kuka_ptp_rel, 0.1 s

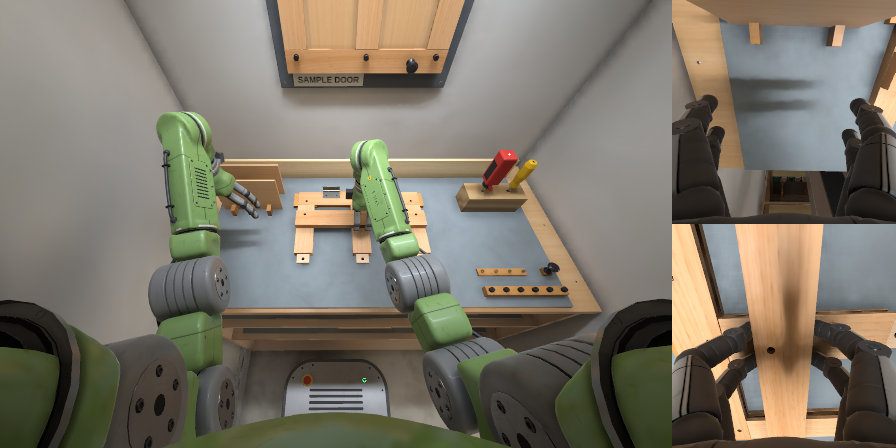R joints -13 11 53 42 130 134 -36, 570 -81 46, -1 0 -100, -100 0 1, 50, tips 18 -33 146, 18 33 146, -18 33 146, -18 -32 146. L joints 13 -1 85 30 118 150 -165, 533 301 143, 0 0 -100, 0 -100 0, 126, tips 18 74 147, 18 -74 147, -18 -74 147, -18 74 147. Torso joints 723. Base. Head 0 56. Camera 105 1 707, 56 0 -83, 0 -100 0

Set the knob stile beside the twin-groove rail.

R: GRIP(54.5)
R: SET_thumb({thumb_x 0.0, thumb_y -2.8, thumb_z 0.3})
R: SET_index({index_x 0.0, index_y 2.3, index_z 0.1})
R: SET_middle({middle_x 0.0, middle_y 2.3, middle_z 0.2})
R: SET_ring({ring_x 0.0, ring_y -1.0, ring_z 0.4})
